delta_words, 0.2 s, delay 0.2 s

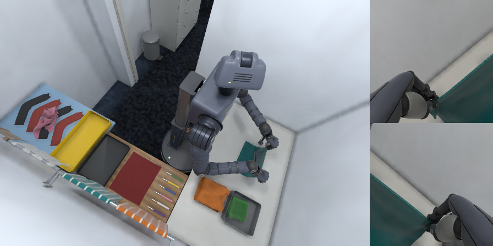R 665 1145 95, 20 98 -7, 91 -21 -35, 0, tips 15 43 124, 22 52 126, 6 51 125, -12 47 122, -27 49 109. L 767 1136 293, 18 98 -12, -82 21 52, 0, tips 15 -44 124, 23 -53 126, 5 -42 123, -13 -47 122, -28 -49 109. Base. Camera 2085, 11 92 38, 99 -12 0

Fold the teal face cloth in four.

R right 22 down 28 near 12 tipaway 1 cw 1 tipleft 2t506544471i495471485m498487492r500500500l500500500 L right 22 down 27 near 11 tipaway 1 tipleft 2t507458472i495530484m501507495r500500500l500499500 B500500500
